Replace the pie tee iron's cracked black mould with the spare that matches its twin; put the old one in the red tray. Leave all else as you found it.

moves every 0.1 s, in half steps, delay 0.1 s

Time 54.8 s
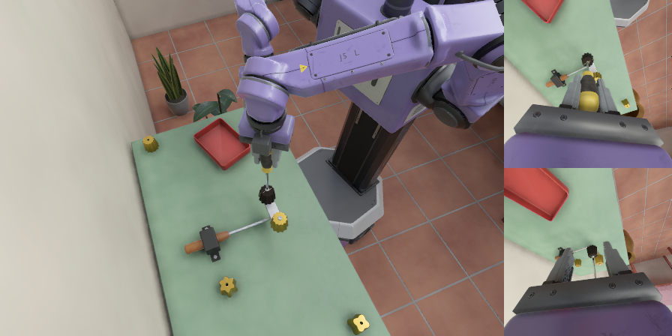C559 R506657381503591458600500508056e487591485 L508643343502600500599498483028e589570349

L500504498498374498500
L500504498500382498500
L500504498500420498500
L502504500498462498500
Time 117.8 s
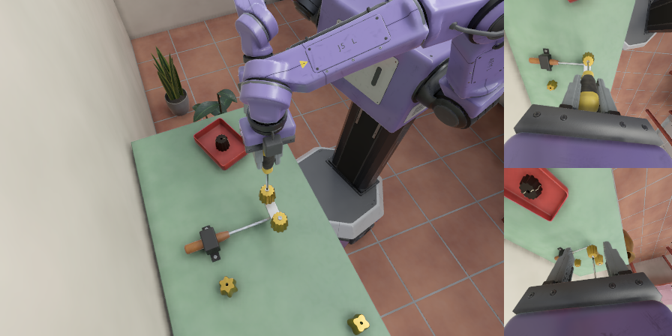C559 R506657382504591458600500508056e487590485 L508644342501600500597499526028e587568359

L502504500502626498500
L502504500502628498500e508522433
L502504500502628498500
L502504500500628498500
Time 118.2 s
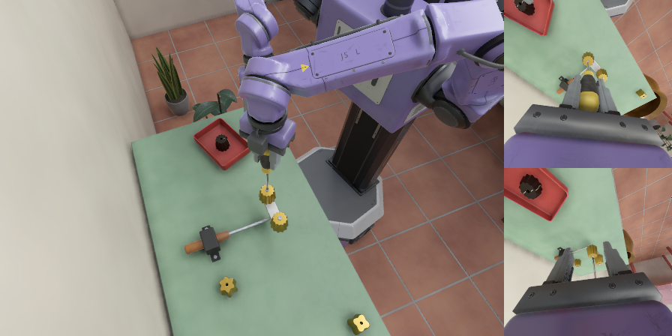C559 R506657381504591458600500508056e487590485 L508644342501600499580499440028e590570348

L502504498500626498500e504532436
L502504498500626498500
L502504496500626498500
L502504496500628498500e501540446
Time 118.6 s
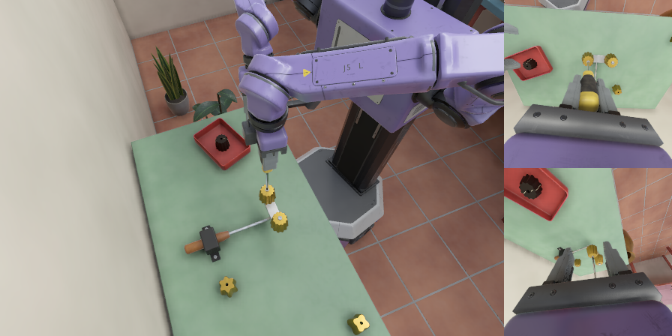C559 R506657382504591458600500508056e487590485 L508644343500600498513498401028e591576336

L502504496500628498500
L502504496498628498500
L502504496498626500500e499546452
L502504496498626500500
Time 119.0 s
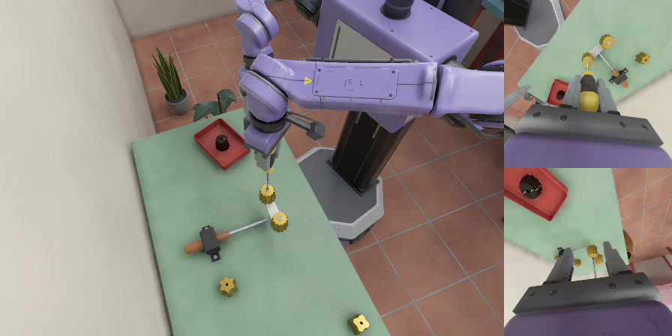C559 R506657381504591458600500508056e487590485 L508644343500600499446499416028e591582328

L502504496500626500500
L500504494500628500500e494548462
L500504494500628500500
L500504496500628500500
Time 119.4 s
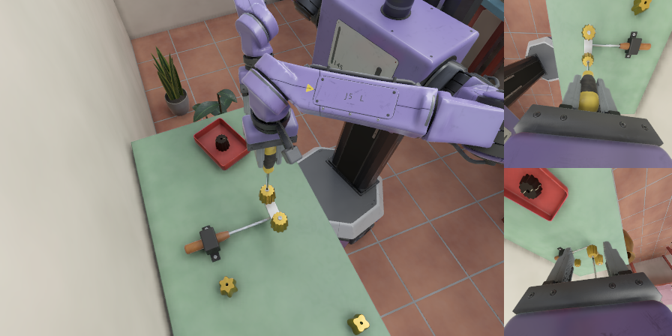C559 R506657381504591458600500508056e487590485 L509644343499600499401499489028e590590320

L500504496500626500500e490552470
L498504496500626500500
L498504496500626500500
L498504496502626500500
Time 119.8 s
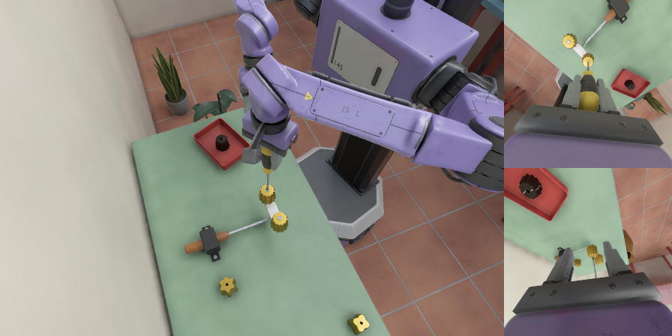C559 R506657381504591458600500508056e487590485 L509644342499600499417500556028e588599315

L500504498502626502500e487552481
L498504498502628502500
L498504498502628500500
L498504500502628500500e481552491
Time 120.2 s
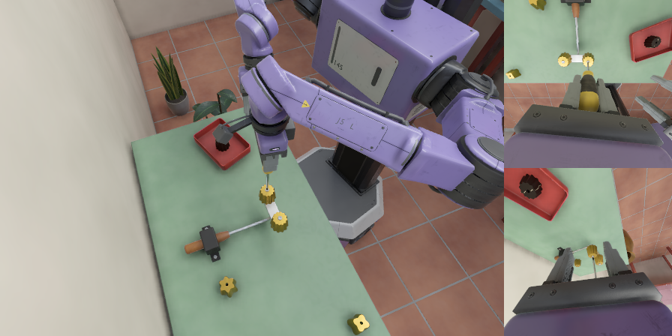C559 R506657381504591458600500508056e487590485 L509644342500600500492500600028e585607313

L498504500502626500500
L500504500502618500500
L500504500504582500500
hold
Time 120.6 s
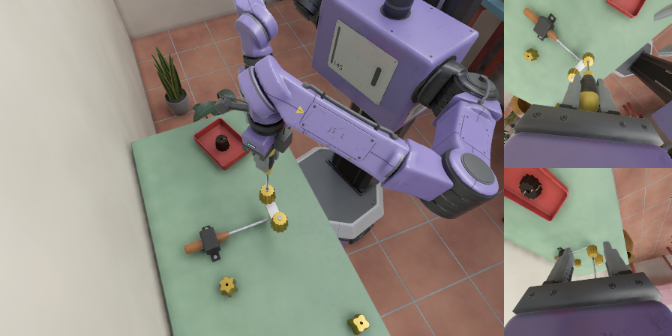C559 R505657381504591458600499508056e487590485 L508644342501600500565499576028e582615312

L500504500502512500500
hold
hold
L500496500
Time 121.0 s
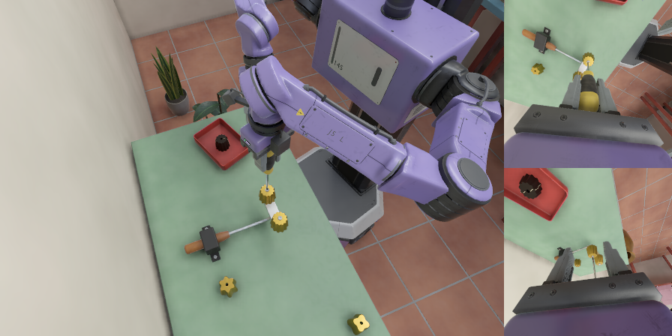C559 R506657381504591458600500508056e487590485 L508644342501600500577499563028e581616312

L500488500502492500500
L502486500502454500500
L502490500500410502500e514468501
L502496500500380502500e520464501
